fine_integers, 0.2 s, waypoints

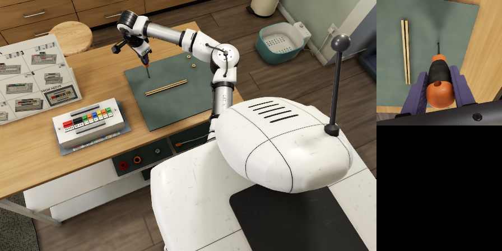R 836 27 176, 7 -20 -98, 94 35 0, 31. Base. Camera 74 230 1118, 38 -24 -89, -40 -91 8
83610,2730,17565,16828,24386,-1862,3128,0,0,0

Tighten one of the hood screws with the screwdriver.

83634,2613,17013,17288,25043,-1007,2643,-8,-1,-2
